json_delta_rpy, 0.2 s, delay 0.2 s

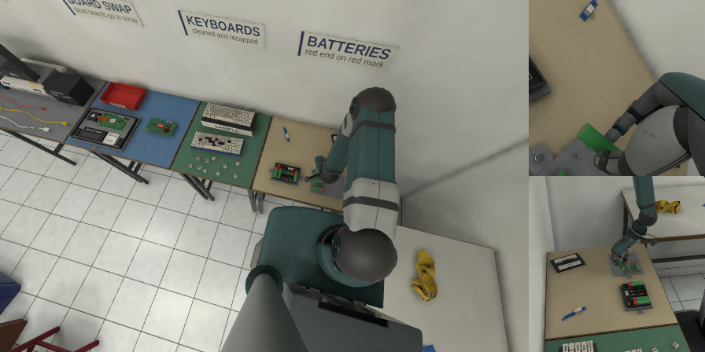R 479 27 63, 3 -14 -99, 97 24 -1, 4, tips 15 32 124, 16 58 125, 6 44 67. Camera -5 187 1040, 36 9 -93, 25 -97 0

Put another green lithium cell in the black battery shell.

{"arm": {"position": {"x": -10.5, "y": 30.3, "z": -0.8}, "rotation": {"roll": -5.1, "pitch": 7.5, "yaw": 15.8}, "grip": 0.00, "middle": {"middle_x": 0.0, "middle_y": 0.1, "middle_z": -2.4}}}
